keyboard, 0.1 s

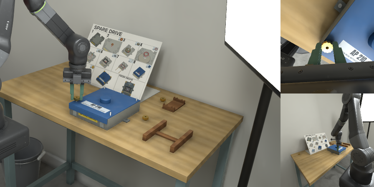R -205 642 1351, -1 100 1, 99 0 13, 25. Base. Camera 716, 4 41 91, 100 -9 0

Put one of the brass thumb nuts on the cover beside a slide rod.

> e10 x25
